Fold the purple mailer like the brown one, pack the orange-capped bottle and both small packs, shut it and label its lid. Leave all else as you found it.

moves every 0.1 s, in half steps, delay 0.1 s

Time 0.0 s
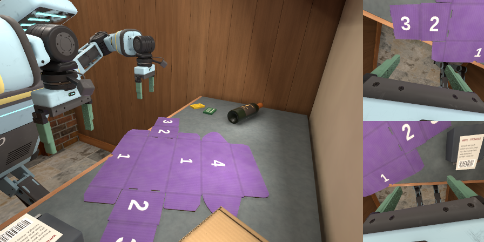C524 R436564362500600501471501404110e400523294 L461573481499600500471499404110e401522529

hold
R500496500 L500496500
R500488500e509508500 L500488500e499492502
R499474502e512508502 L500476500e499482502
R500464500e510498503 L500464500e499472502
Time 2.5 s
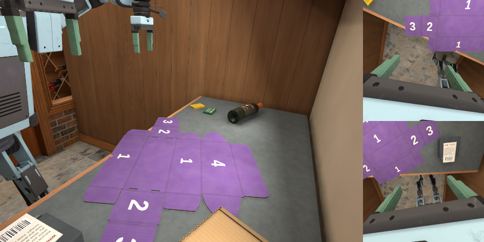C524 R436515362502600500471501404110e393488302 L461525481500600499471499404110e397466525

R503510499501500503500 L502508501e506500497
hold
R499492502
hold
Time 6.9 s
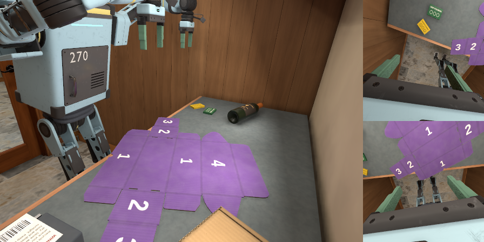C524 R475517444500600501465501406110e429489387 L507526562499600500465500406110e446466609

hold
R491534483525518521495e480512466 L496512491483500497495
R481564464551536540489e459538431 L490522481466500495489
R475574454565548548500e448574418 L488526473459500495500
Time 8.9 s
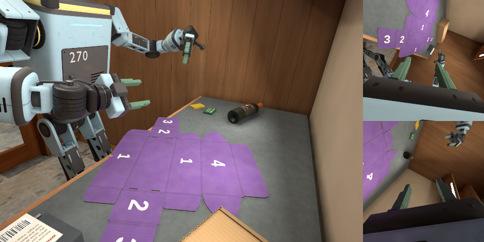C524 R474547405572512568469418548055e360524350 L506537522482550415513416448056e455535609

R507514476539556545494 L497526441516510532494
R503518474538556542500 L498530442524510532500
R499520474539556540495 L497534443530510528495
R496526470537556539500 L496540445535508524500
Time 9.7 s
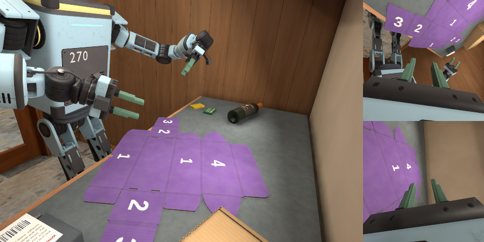C524 R472558392590541510542410487033e355521350 L504553499453571448531458415034e477536578

R481554444527558538494 L497554460543500501494
R477558439525558537500 L499554461541500496500
R477558434522558538495 L499556461538502489495e521480446
R474562432522556538500 L500558463535504483500e516480452
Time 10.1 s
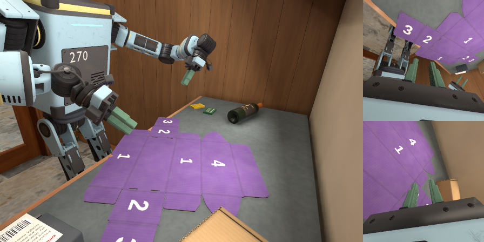C524 R467571379574565484551430450022e359523350 L504565490455585472530485406023e482534565

R473560434522556538494 L502558467530504480494
R470560435522556538500 L502558467524506477500
R470560439524556539495 L502562467519510474495
R470556444527554538500 L502562467516516472500
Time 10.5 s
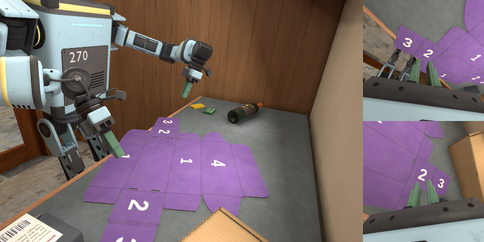C524 R460584365543586473540455420011e366526351 L504578483470595492523499403012e483534555

R472552452528554536497 L504560468511520472497
R474548460532552534500 L502558469507522472500
R476542468534550529494 L501558470502526471494
R481536476535548524500 L498556471499530474500
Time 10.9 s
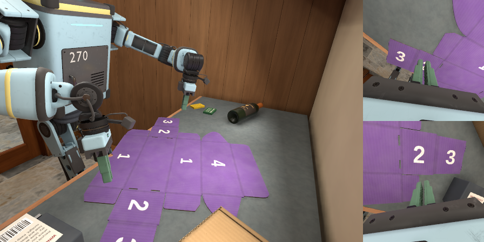C524 R455594357511598485512484402000e373529352 L505591477489599501506501400000e482537548

R486530483532544520500e527508506 L494548474497530477500
R493518492521526512500 L495530484499518486500
hold
L503496499498500499500
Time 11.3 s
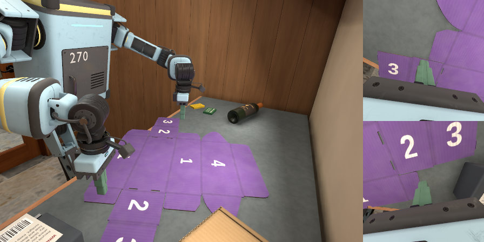C524 R453598355500600501492501400000e376530353 L504598473500600500492500400000e481540546

hold
R500502500500500500500 L499502502
hold
R501524498 L501526498
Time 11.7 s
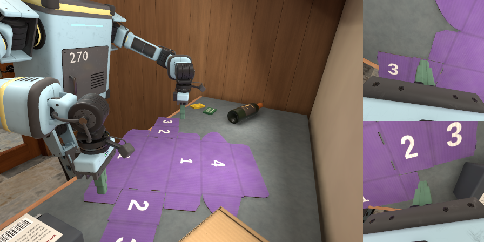C524 R453598355500600500492500400000e376530353 L504598473500600500492500400000e481540547

R505568496500502500500 L504572497e488522489
R505588496 L501592498e484530484
R504568497 L503570499500502500500
R500536500 L501538498
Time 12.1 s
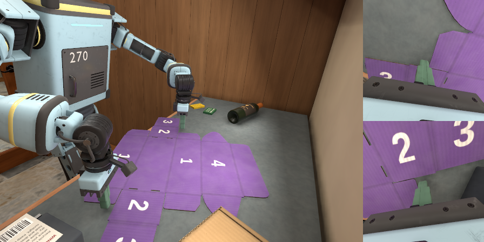C524 R454613354500600501492501400000e379536356 L504613473500600500492500400000e478545544

R499514502 L498516499
hold
hold
R505510507 L492504493
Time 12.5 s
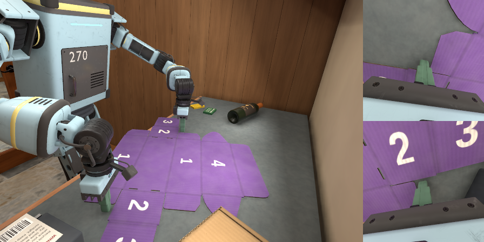C524 R454613354500600500491500400000e380536356 L504614473500600500491500400000e478545544

R511504513 L489502491
R517504528 L495502504
R521504544501500498500 L508502523
R518504558501502498500 L525502541500504500500
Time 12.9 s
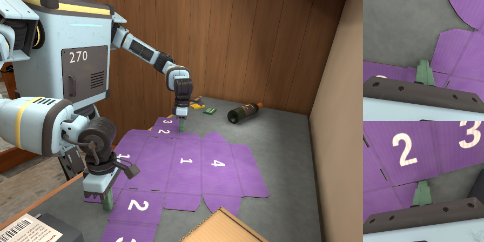C524 R456613357500600499491499400000e381537357 L504614474500600500491500400000e478546545

R511504570503506499500 L536502550500506500500
R497504574503512499500 L544502548500512500500
R482504577503516499500 L549502539500516500500
R468504574503520499500 L551502528503520499500
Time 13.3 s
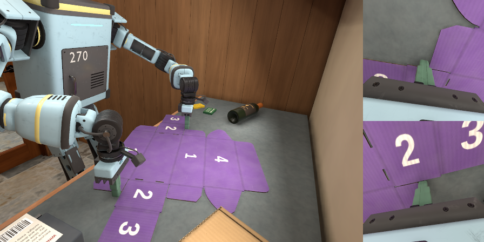C524 R456613371500600499483500401000e381539358 L512614483500600499483499401000e479544551

R457504572502522501500 L550502517503524499500
R449502566502524501500 L546502503500526500500
R450502557502526501500e473498492 L541502493500524500500
R453502551502524501500 L534502485500522500500
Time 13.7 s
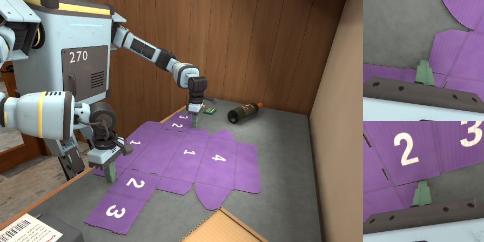C524 R446613385501600500466500406000e376539357 L521614484500600500466500406000e480542546

R457502544502520501500 L530502480500522500500
R462502538502518501500 L523502479498520499500
R470500529502516501500 L518502480498516499500
R479494513 L511494488
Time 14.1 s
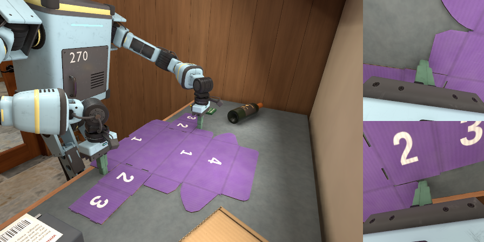C524 R437613393500600500453500412000e371540356 L527614481500600500453500412000e480541539

R492480498500500500500 L511484497500500500500
R513450482 L507474504
R536430472500496500500 L502470505e508482514
R566444459 L498470503500498500500e508480514
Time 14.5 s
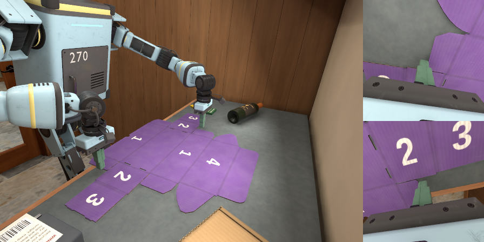C524 R440603390501600500454500411000e371536354 L528609481501600500453500412000e481538540

R590472450 L500470504
R600488444 L500472504
R600492444 L500470504499498502500
R602490445 L502468505
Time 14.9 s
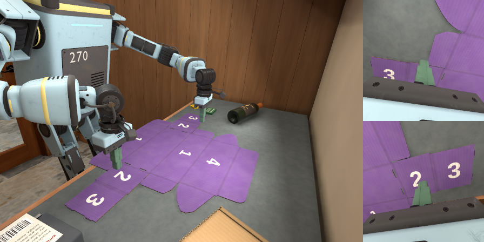C524 R460599379500600501454501411000e385536358 L528603482500600500454500411000e483535543

R593490449e577490530 L503472504
R560494467 L503484504
hold
hold
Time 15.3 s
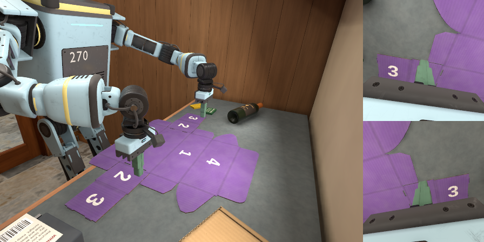C524 R473597372500600501454501411000e396535362 L529599483500600500454500411000e483533544

L498500499
R500500500
hold
hold
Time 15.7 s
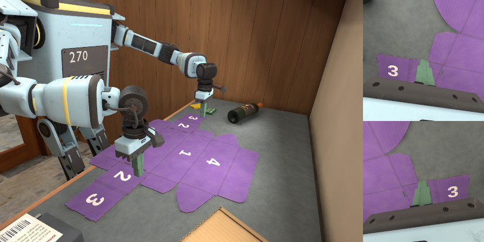C524 R473597372500600500454500411000e396535362 L529599483500600500454500411000e483533544

R500502500
hold
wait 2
R507524513 L497548501
R512546527 L497590501
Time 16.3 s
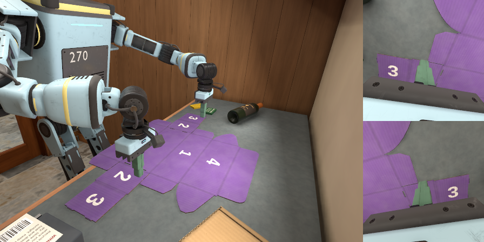C524 R473599372500600500454501411000e396536363 L529602483500600500454500411000e483534543

R514560533 L495590502
R516552529 L498552499
R507548520500498500500 L498524499
R501538507 L498510499
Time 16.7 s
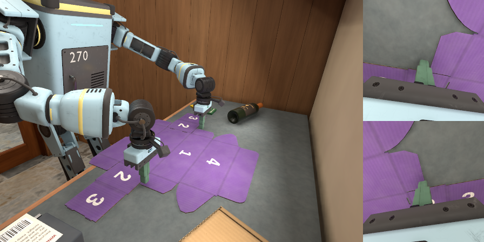C524 R476610379500600500455500411000e400541368 L528614483500600500454500411000e480540540

R500524500
hold
hold
R502512501 L492508489
L488504480
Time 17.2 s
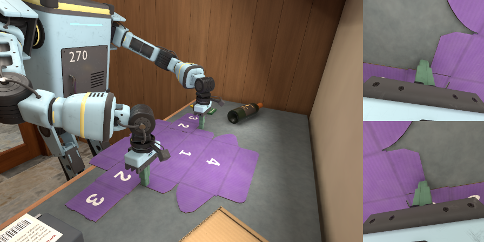C524 R476612379500600500455500411000e401542369 L528614483501600500454500411000e480540539

R503512502 L488496477
L492488482
L499478490
L498472487
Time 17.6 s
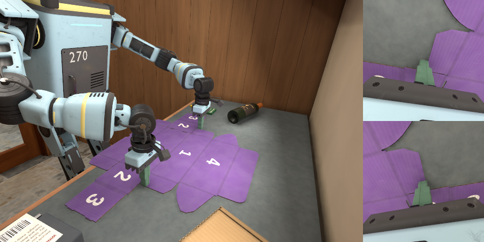C524 R476612379499600500455500411000e401542368 L527613481500600501454501411000e480540539

L494468483
L492466477
L489466471e507482495
L484468463
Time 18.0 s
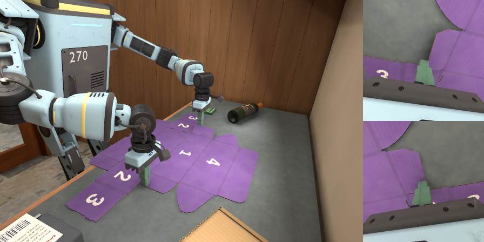C524 R476612379499600500455500411000e401542368 L526607479500600501455501411000e482537539

L480476454
L475486447
L472500443
L476506450
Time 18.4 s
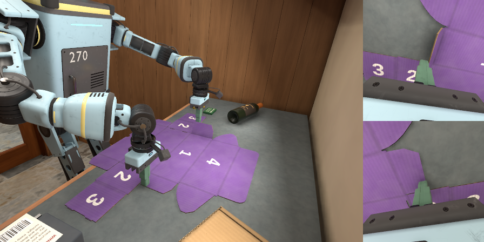C524 R476612379500600500455500411000e401542368 L521602470500600500454500411000e481535533

L476518452
L480530454
L483548461
R500510500 L487556470
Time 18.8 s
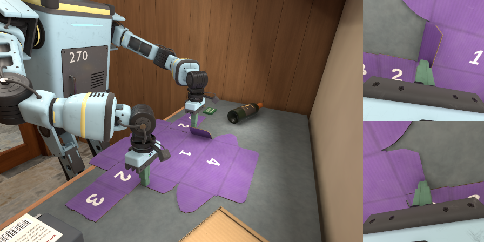C524 R476612379500600500455500411000e401542368 L516606460500600500454500411000e478538524

R493498487 L493540484
R488486473 L498516495
R487492470
R491510479
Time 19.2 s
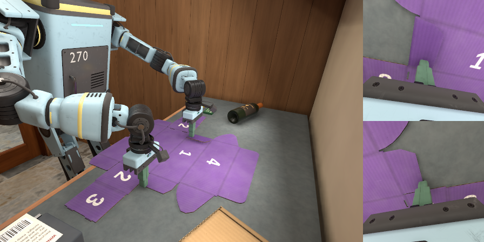C524 R474610375500600500455500411000e398541366 L515612457500600500454500411000e476540521

R496520491
R502514501
R507508513
R510504519
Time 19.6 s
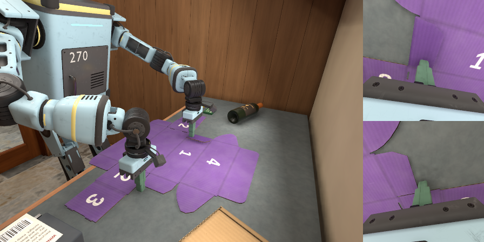C524 R473613374500600500455500411000e398542367 L515612457500600500454500411000e476540521

R510498519500500500500
R508490511
R507480513
R508474514
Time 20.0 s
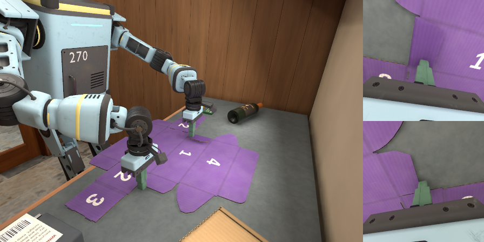C524 R474611375499600499455499411000e399542367 L515612457500600500454500411000e476540521

R511470518e505484496
R512468523
R516468529
R520470539
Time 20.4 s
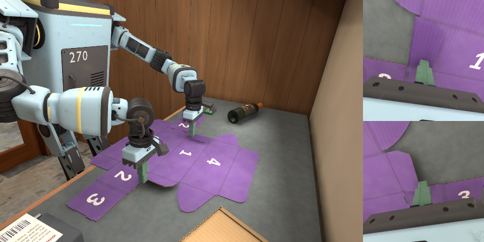C524 R475605377499600499454498411000e400539366 L515612458501600500454500411000e476540521

R525478546
R526488551
R528502557
R526506551 L498506499
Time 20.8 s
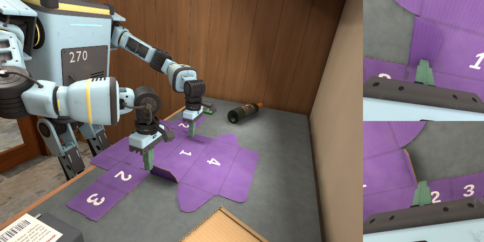C524 R480600386500600499455499411000e405539370 L515612457501600500454500411000e476540521

R524518548
R524530543
R519548536
R515556527
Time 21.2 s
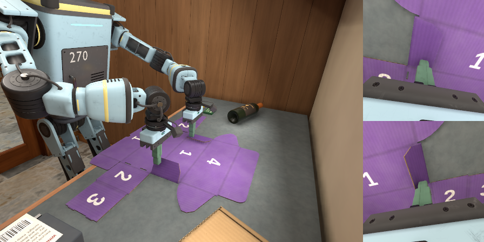C524 R485605396500600500455500411000e411542376 L515612457500600500454500411000e476540521

R508540514
R503510504 L500502500
R497480496e496486486 L502480505
R493452487 L507450513
